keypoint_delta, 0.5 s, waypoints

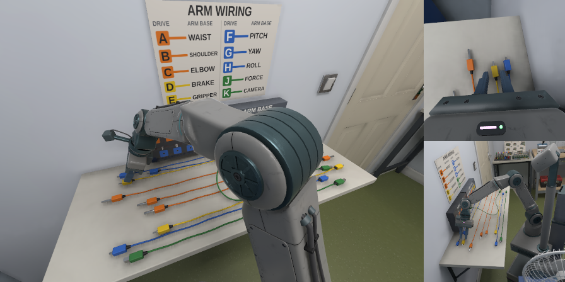R -281 419 391, -51 86 -3, -26 -12 96, 26. Base. Head 6 36. Camera 464, 0 58 81, 100 0 0

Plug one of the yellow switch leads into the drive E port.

R490525503502501499502502499 B500500500
